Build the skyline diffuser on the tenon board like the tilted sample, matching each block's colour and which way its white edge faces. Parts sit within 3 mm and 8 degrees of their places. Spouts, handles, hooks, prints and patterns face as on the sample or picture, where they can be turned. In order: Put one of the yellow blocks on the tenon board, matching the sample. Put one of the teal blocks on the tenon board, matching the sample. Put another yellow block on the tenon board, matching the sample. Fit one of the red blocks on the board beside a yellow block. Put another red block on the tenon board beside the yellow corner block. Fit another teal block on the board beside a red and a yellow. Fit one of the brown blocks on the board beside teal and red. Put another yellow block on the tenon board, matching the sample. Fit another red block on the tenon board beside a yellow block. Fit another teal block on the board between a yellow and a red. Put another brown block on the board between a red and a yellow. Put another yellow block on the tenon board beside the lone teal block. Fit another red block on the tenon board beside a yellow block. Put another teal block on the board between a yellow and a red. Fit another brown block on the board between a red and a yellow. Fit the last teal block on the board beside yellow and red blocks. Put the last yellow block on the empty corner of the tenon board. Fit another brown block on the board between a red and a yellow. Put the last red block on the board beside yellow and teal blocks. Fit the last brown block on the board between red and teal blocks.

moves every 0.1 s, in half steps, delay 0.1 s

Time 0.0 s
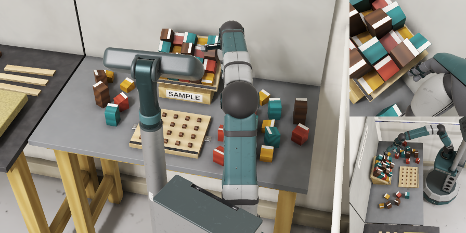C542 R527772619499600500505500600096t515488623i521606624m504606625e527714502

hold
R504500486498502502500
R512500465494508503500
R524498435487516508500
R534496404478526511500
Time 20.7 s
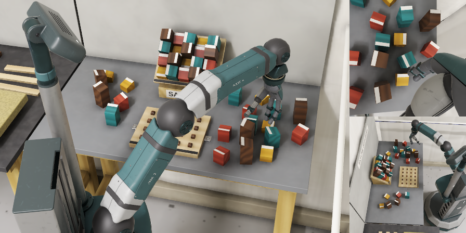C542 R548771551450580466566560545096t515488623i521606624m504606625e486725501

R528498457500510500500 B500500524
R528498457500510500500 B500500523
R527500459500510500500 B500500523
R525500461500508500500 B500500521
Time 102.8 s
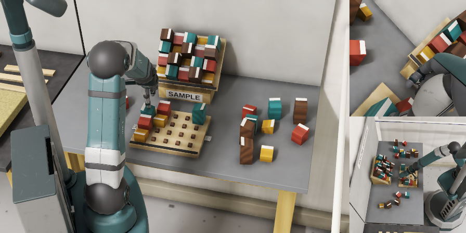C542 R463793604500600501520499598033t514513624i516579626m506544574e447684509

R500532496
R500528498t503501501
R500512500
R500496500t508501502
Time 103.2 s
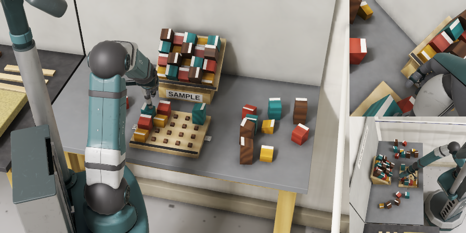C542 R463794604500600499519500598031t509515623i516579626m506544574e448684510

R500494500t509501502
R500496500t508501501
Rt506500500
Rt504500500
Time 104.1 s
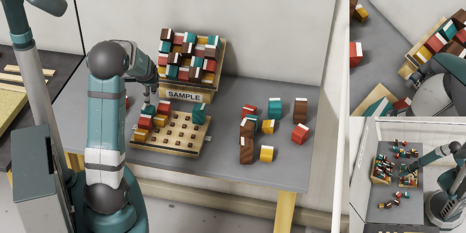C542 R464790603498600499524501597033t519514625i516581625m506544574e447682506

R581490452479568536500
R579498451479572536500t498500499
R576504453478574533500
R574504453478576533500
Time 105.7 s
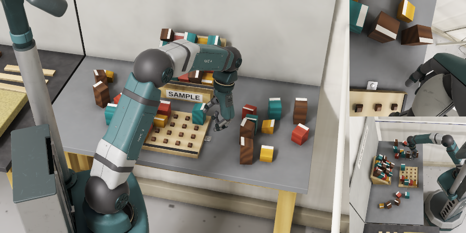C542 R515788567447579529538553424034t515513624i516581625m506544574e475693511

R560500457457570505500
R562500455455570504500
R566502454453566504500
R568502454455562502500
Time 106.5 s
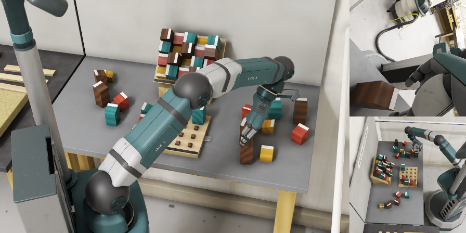C542 R540788549465592519459503409034t515513624i516581625m506544574e498715515

hold
hold
hold
R502512502
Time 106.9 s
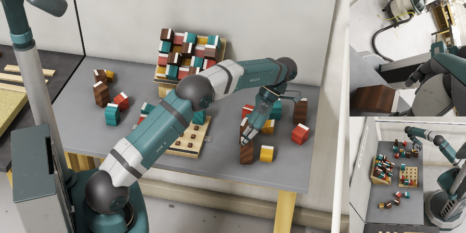C542 R541788548466592517455500411034t515513624i516581625m506544574e499717515

R502526502502498500500
R502536500
R500536500
R500530500
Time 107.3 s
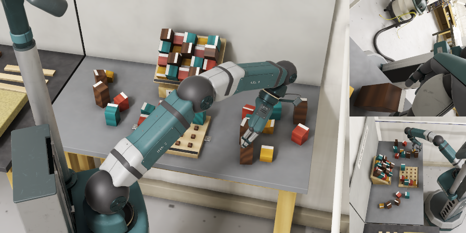C542 R541793548466592517456501410034t515513624i516581625m506544574e500718515

R500520500
R500510500
hold
hold
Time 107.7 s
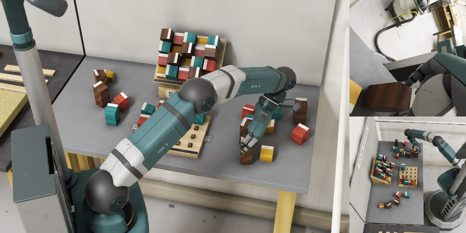C542 R541797548466592517456501410034t515513624i516581625m506544574e500720516

Rt500505500i500495500
hold
Rt500505500i500495500
Rt500504500i500495500
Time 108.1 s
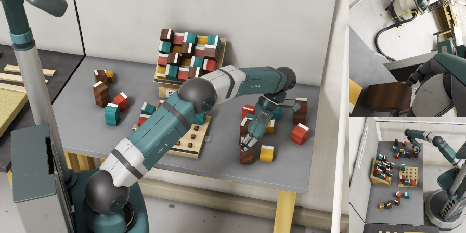C542 R541797548466592517456501410029t515517624i516577626m506544574e500720516

Rt500503500i500495500
Rt500503500i499500500
Ri500496499
Rt500509499i501491498m500500497
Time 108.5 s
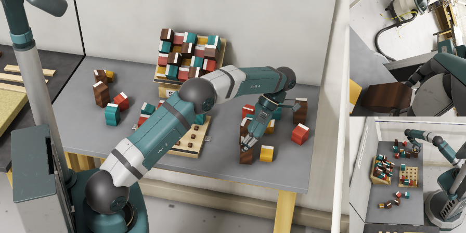C542 R541797548466592517456501410025t515519624i515575626m506544574e500720516

Rt501514498i502484497
Rt501514497m500500497
Rt501516497i502485497m500500497
Ri501485497m500500497
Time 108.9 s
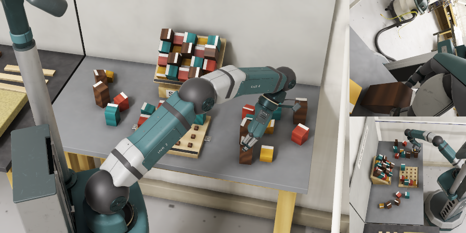C542 R541797548466592517456501410022t516521624i516572625m506544571e500720516

Rm500500497
Rm500500497
hold
R500498498m500500497
R498486498508494501500
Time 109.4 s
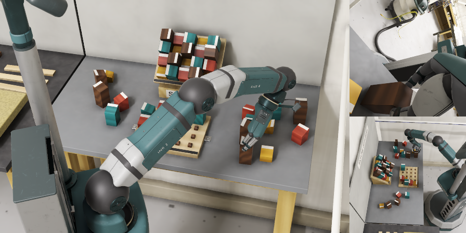C542 R541797548466592517456501410022t516521624i515572625m506544567e500720516

R496476498518484500500m500500497
R487474494536466501500
R479480491549450498500
R473486491555438495500i502484496m500501499
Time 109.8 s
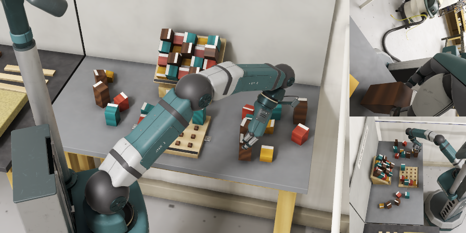C542 R541794548464590523463509407022t516521624i515572625m506544564e497713513

R473490493553434493500
R474496497550430490500
R476498499546426488500
R476498499542424483500
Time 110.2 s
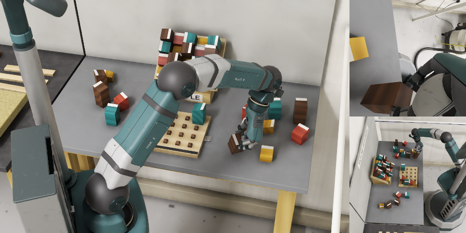C542 R534792547451579537512548413022t516521624i515572625m506545563e487697505

R476496501537424480500
R475496503533422480500
R477496507527422477500t499516497
R479496509523422475500
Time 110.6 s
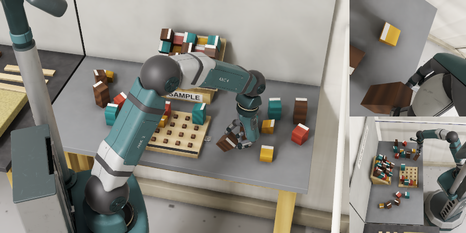C542 R529791547443576531554563444022t516521624i515572625m506545563e477688498

R478494513520420472500
R478494517518420470500
R479494522514420468500
R483494524510422465500
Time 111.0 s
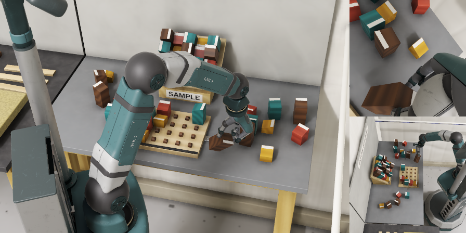C542 R524791549448585508585552502022t514521624i515572625m506545563e469683494

R485494526509422463500
R486496529505424460500
R486496529503424458500
R486500531501426456500
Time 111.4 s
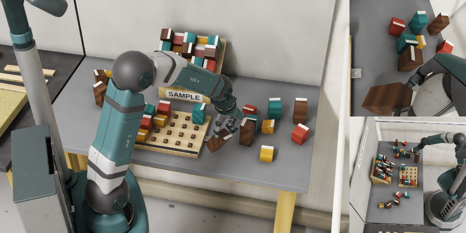C542 R522790553473596490580528553022t514521624i515572625m506545563e463680492

R486504529500428454500
R487512527498430451500
R487518523496436449500
R488520515497452459500
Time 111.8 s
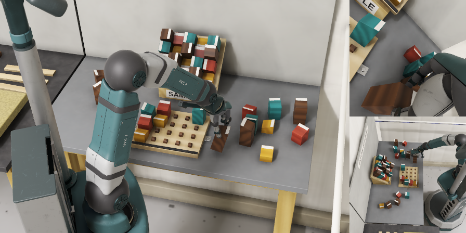C542 R522791559513598486548506588022t514521624i515572625m506545563e459679491

R491518507498468471500
R496518503498484486500t502516497
R498518500
R500516500
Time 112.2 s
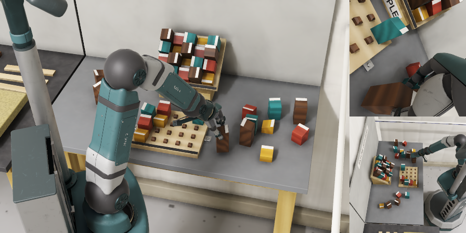C542 R521794561537592491524500597022t514521624i515572625m506545563e459679493

R500510500
R500504500
hold
hold
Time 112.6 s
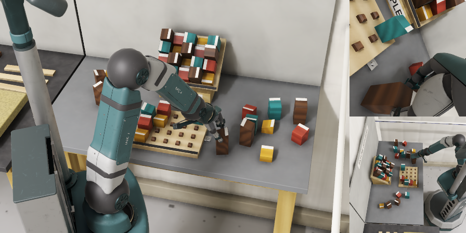C542 R521797561538592491524500597022t515521624i515572625m506545563e460680494

R502500500505512511500t500512498i502488498
R504500500508524519500t500510498i502490498
R506500499511534528500t500508499i501492499
R506500499512542530500t500507499i500493499
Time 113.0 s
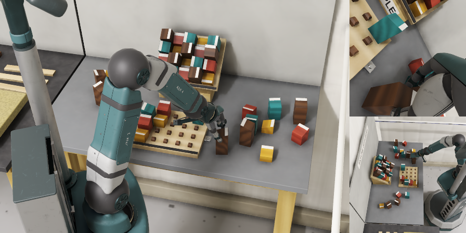C542 R521797561528595490535499594023t515520624i516572625m506545563e461680494

R506498499516546530500t500506499i500494499m500500501
R506500497519548529500t501505499
R507500495521548527500i501495499m500499502
R507500495523548525500m500499502
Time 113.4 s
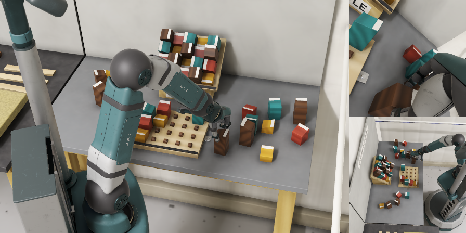C542 R521798561504600497564500577023t514520624i515572625m506545564e462681494

R505500495526546521500t501505499i501496499m500499502
R503500492526544519500m500500502
R503500492524538515500t500504500
R503500494521530513500
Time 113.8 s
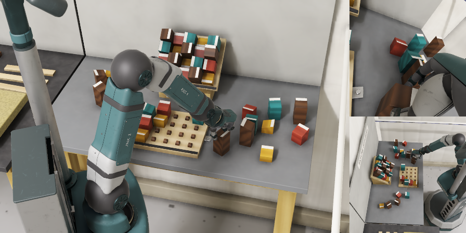C542 R522798561491598515585500552023t515520624i516572625m506544566e462680493

R500500496511518507500t501504500i500496500m500500501
R500500498
Rt501504499
Rm500500501
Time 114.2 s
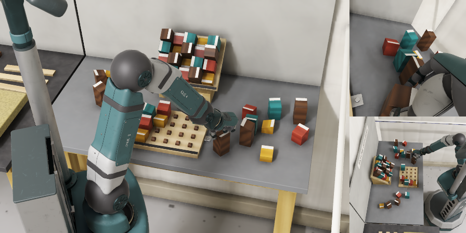C542 R522797560489597524591500542023t515520625i515572626m506544567e462680493

Rt500506499i500495499
R500498500t501511498i501490498
R500494500t501516497i502484497m500500498
R496476503500498500500m500500497
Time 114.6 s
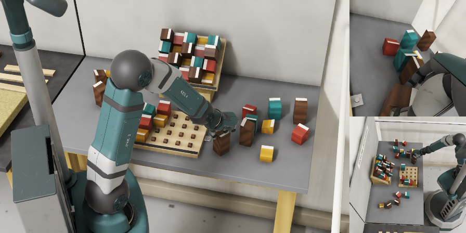C542 R522797560489597524590500543022t515520624i515572625m506544568e462680493

R486456512500494500500t501517496i502484496
R457440535500484498500m500500497
R426438559498474498500m500501498
R404450577498468500500
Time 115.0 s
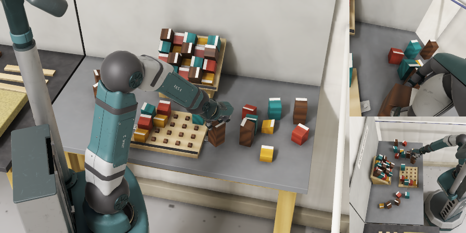C542 R516788565488597522587499549021t515521624i516571625m506544564e457678489

R397464586498466500500
R392472589498464498500
R388474591496462498500
R386474591498464498500
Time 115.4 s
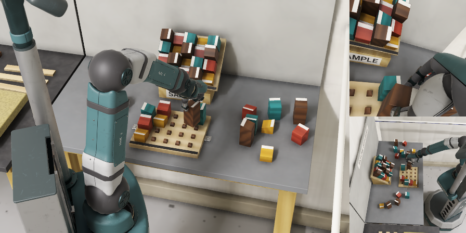C542 R496780582485597517572499569021t515522624i516571625m506545563e451677489

R386474591498466498500
R386474589498466498500
R391474583498470498500
R413480568500478500500
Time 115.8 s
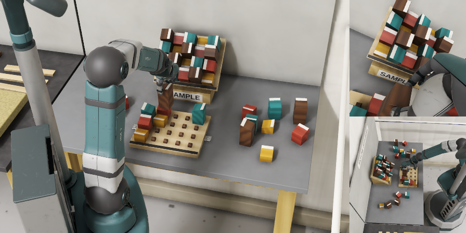C542 R474775599484598511553500585021t515522624i516571625m506545563e448678494

R438488545500486500500
R465494522502492500500
R485498508
hold
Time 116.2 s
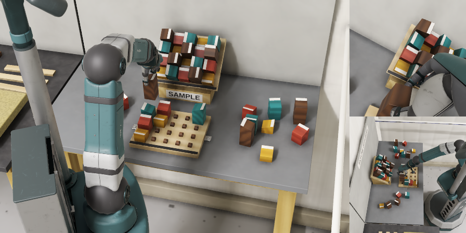C542 R463773607483598509545499589021t515522624i516571625m506545563e446679499

hold
R496508500500498500500
R496516500500496498500
R498522500
